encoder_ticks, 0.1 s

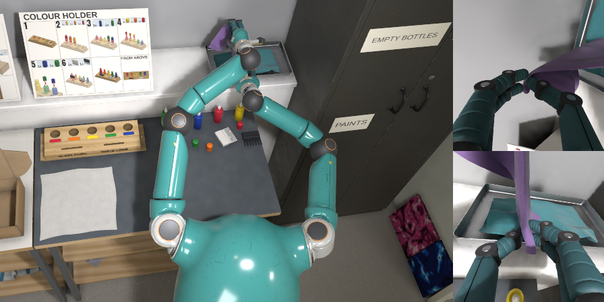R joints 123 40 -58 85 32 -77 139, 755 5 197, 91 9 -41, 20 -95 23, 0, tips 0 -9 147, 12 7 148, -12 8 148. L joints 154 37 -84 53 -128 74 -117, 791 64 376, 92 20 -33, -32 -7 -94, 0, tips 0 6 144, 12 -8 146, -12 -14 146. Torso joints 270. Base. Camera -498 188 1526, 55 -8 -83, 2 -99 11
3448,2504,1387,3010,2414,1170,3627,0,0,-9,147,12,7,148,-12,8,148,3796,2464,1091,2651,595,2888,719,0,0,6,144,12,-8,146,-12,-14,146,270,0,0,2048

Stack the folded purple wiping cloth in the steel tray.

3447,2504,1387,3011,2414,1170,3628,0,0,2,142,12,-3,144,-12,1,144,3796,2464,1091,2651,595,2888,719,0,0,5,144,12,-6,145,-12,-14,146,270,0,0,2048
